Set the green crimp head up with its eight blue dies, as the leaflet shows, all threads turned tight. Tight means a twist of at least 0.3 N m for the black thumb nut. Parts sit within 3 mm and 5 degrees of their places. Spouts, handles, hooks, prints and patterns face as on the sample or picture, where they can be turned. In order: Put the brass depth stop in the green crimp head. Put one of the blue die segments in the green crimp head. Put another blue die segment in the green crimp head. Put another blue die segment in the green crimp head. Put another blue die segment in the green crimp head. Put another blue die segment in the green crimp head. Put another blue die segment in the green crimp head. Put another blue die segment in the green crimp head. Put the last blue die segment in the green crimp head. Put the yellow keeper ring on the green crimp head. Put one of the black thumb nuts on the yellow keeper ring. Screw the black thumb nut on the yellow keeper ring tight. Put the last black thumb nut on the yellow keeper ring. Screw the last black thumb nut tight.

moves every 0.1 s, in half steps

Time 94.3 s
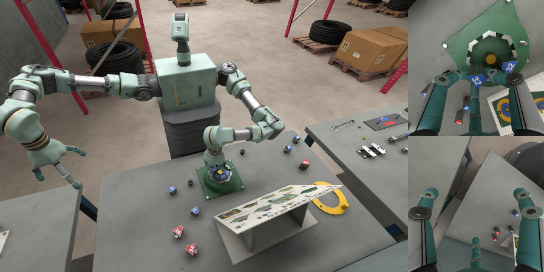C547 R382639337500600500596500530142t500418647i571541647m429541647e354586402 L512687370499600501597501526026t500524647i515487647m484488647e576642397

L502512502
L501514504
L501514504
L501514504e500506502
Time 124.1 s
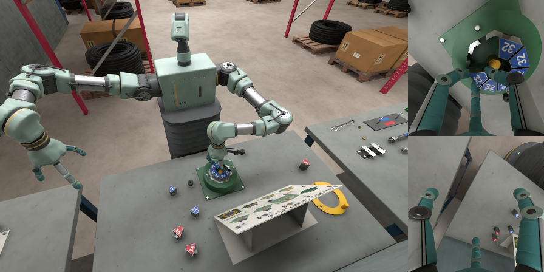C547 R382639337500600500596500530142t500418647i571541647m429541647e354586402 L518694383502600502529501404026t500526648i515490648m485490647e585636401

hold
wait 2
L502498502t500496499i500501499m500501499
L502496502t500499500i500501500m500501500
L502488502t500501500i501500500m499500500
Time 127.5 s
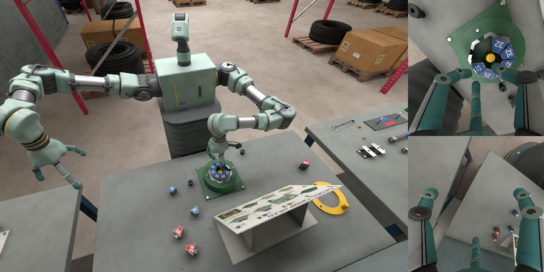C547 R382639337500600500596500530142t500418647i571541647m429541647e354586402 L519683383502600502529501404035t500541647i515491647m485491646e585628400

L498494498
L492490488500498500500
L480484466500494502500
L466482439498488502500
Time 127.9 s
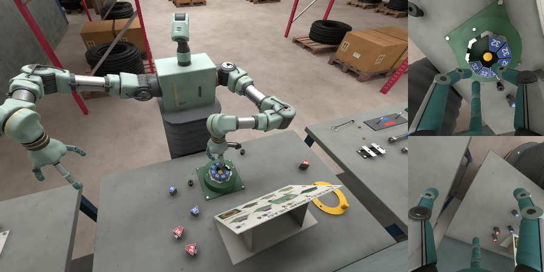C547 R382639337500600500596500530142t500418647i571541647m429541647e354586402 L518682381502600502530501405035t500541647i515491647m485491646e584628399

L448488407498484502500
L435498380498478502500
L423512364498476502500
L419524355498474502500
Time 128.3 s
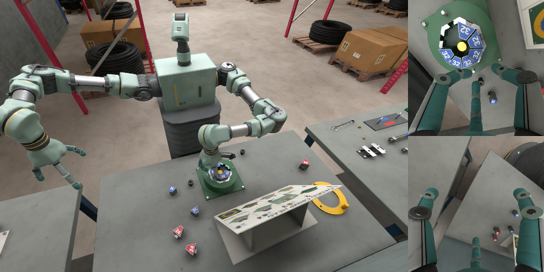C547 R382639337500600500596500530142t500418647i571541647m429541647e354586402 L509681366501600502539501408035t500541647i515491647m485491646e573626392

L419534353496472501500
L421542353496472501500
L427546365496474501500
L435546380496478501500
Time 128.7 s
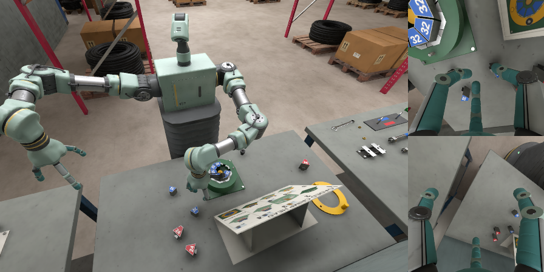C547 R382639337500600500596500530142t500418647i571541647m429541647e354586402 L497687343501600501552501414035t500541647i515491647m485491646e553628385

L450538407496482501500
L465528435496486501500
L481516462
hold
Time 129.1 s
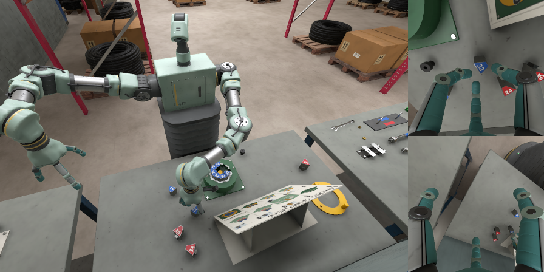C547 R382639337500600500596500530142t500418647i571541647m429541647e354586402 L490692330500600500559500419035t500541647i515491647m485491646e538631383

hold
hold
L501498504500500500500
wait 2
L501506506
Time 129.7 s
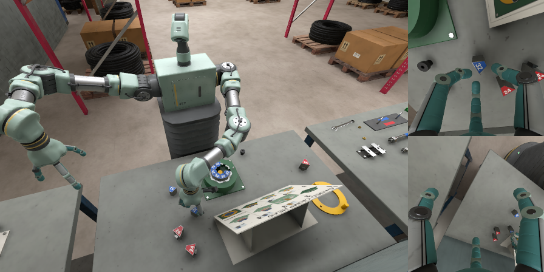C547 R382639337500600500596500530142t500418647i571541647m429541647e354586402 L489693330500600500559500419035t500541647i515491647m485491646e536631383

L501516506
L501532508
L501544506
L503548507
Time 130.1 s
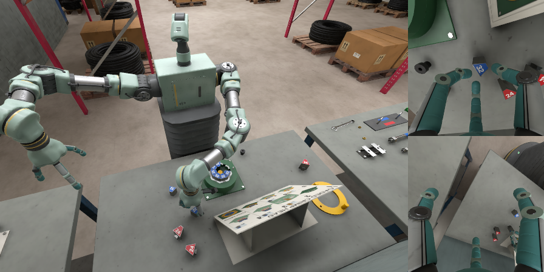C547 R382639337500600500596500530142t500418647i571541647m429541647e354586402 L489697330500600500559500419035t500541647i515491647m485491646e536633384

L503546505
L504534503
L504524501
hold
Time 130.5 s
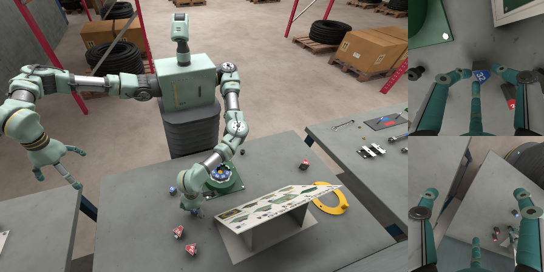C547 R382639337500600500596500530142t500418647i571541647m429541647e354586402 L490703330500600500559500419035t500541647i515491647m485491646e535637384

hold
hold
hold
Lt500490500
Lt500480500
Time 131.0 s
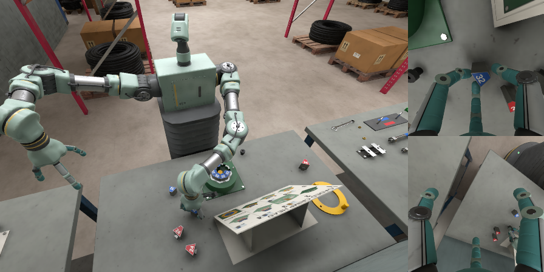C547 R382639337500600500596500530142t500418647i571541647m429541647e354586402 L490704330500600500559500419034t500539647i515491647m485491646e535638384

hold
Lt500485499
Lt500481496i500502500m500502500
Lt500477493i500505499m500506499
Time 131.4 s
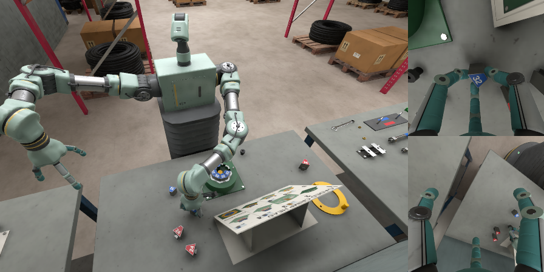C547 R382639337500600500596500530142t500418647i571541647m429541647e354586402 L490704330500600500559500419027t500525648i515488647m485487647e535638384

Lt500474490i500509499m501510499
Lt500474488i500515498m501515498
Lt500474485i499520496m502520496
Lt500476485i497521494m504521494
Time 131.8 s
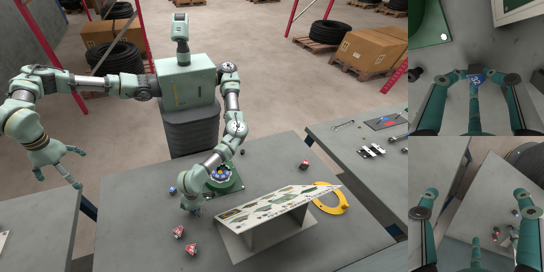C547 R382639337500600500596500530142t500418647i571541647m429541647e354586402 L490704330500600500559500419027t500522649i515486648m485486648e535638384

hold
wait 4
L501498504
hold
hold
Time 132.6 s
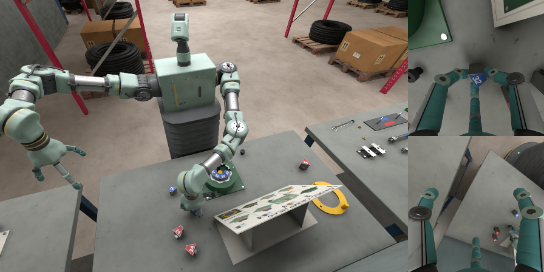C547 R382639337500600500596500530142t500418647i571541647m429541647e354586402 L490704330500600500559500419026t500525647i515489647m485488647e535638384

L501486504
L501472504
L501446504
L505422507500504500500
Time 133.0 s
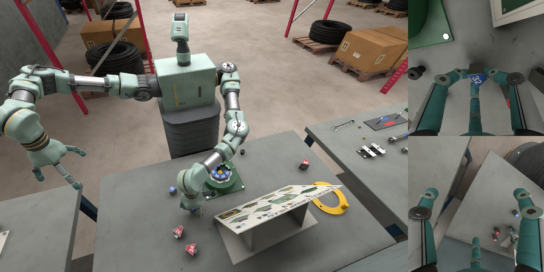C547 R382639337500600500596500530142t500418647i571541647m429541647e354586402 L490700330500600500559500419026t500525647i515489647m485488647e535636384

L514406523500512500500e531456496
L531402544500526500500e563450499
L553408577500546500500
L574416605500566500500
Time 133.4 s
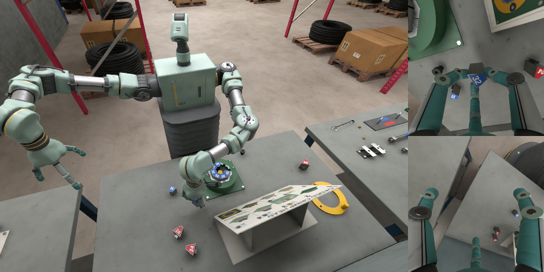C547 R382639337500600500596500530142t500418647i571541647m429541647e354586402 L493688334500600500551500414026t500525647i515489647m485488647e544629384

L592432631500578500500
L602446645502586500500
L606462652502590500500
L608474656502592498500
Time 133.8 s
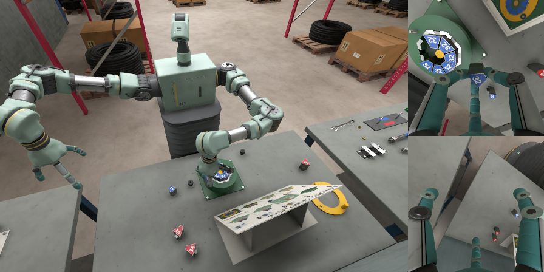C547 R382639337500600500596500530142t500418647i571541647m429541647e354586402 L506680354500600499512499401026t500525647i515489647m485488647e567623390

L606488654502590498500
L601498649502586498500
L585504623502572500500
L566506595502554500500
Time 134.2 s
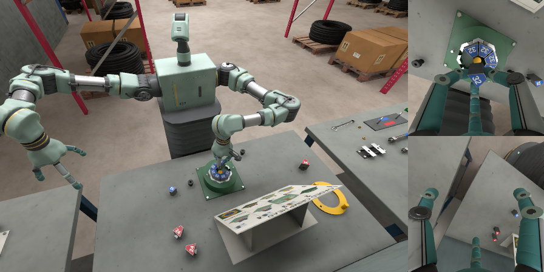C547 R382639337500600500596500530142t500418647i571541647m429541647e354586402 L521679375501600499468499405026t500525647i515489647m485488647e587619401

L540504560502534500500
L521502532
hold
hold
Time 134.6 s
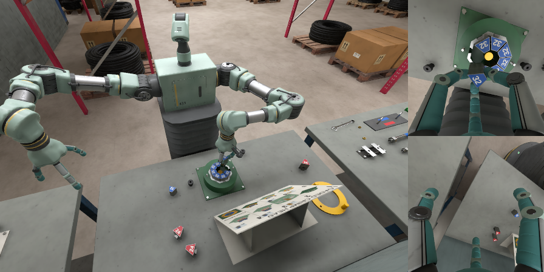C547 R382639337500600500596500530142t500418647i571541647m429541647e354586402 L526680382500600500454500411026t500525647i515489647m485488647e592619405

hold
hold
hold
L504500503502500500500
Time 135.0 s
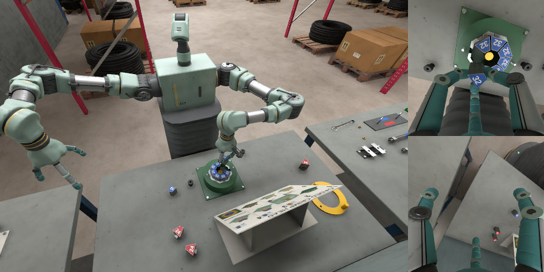C547 R382639337500600500596500530142t500418647i571541647m429541647e354586402 L526680382501600500454500411026t500525647i515489647m485488647e592619405

L503504505
L503508505504500499500
L503510505
L501510504
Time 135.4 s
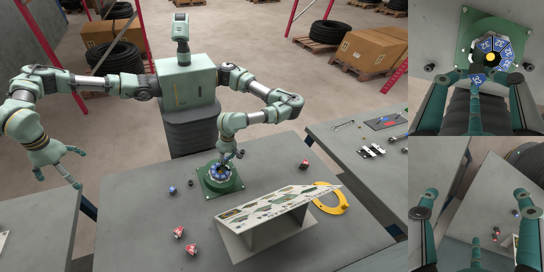C547 R382639337500600500596500530142t500418647i571541647m429541647e354586402 L527681382501600502454502411026t500525647i515489647m485488647e592620405

L501512504
L502512502
L502512502
L500512500
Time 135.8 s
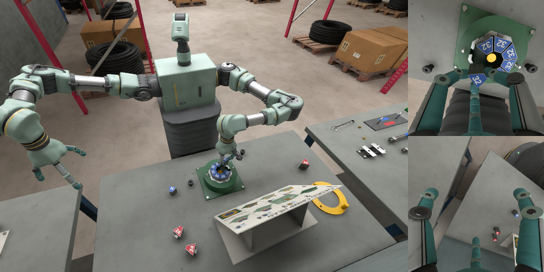C547 R382639337500600500596500530142t500418647i571541647m429541647e354586402 L527684383501600502454503411026t500525647i515489647m485488647e592621405

L500512500
L500512502
L500514502
L502514502
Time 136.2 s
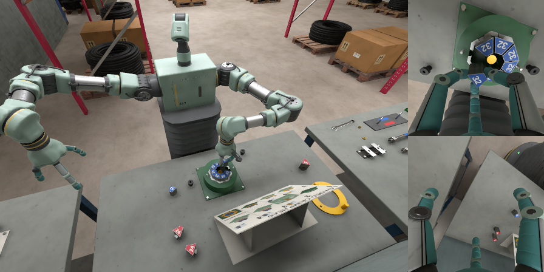C547 R382639337500600500596500530142t500418647i571541647m429541647e354586402 L527686382501600502454503411026t500525647i515489647m485488647e592623405

L502514502
L502512502e498518500
L502512502
L502512502
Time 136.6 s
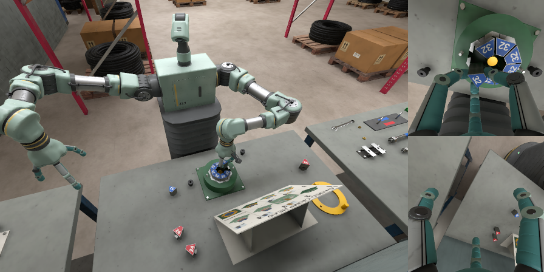C547 R382639337500600500596500530142t500418647i571541647m429541647e354586402 L527689382501600502454503411026t500525647i515489647m485488647e592625405

L502512502
L502512502
L502512502
L502512502
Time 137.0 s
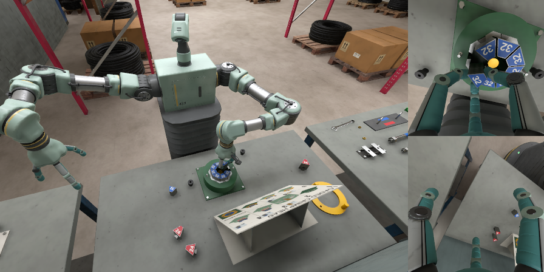C547 R382639337500600500596500530142t500418647i571541647m429541647e354586402 L527691382501600502454503411026t500525647i515489647m485488647e592627405

L502514502
L502514502
L502514502
L502512502
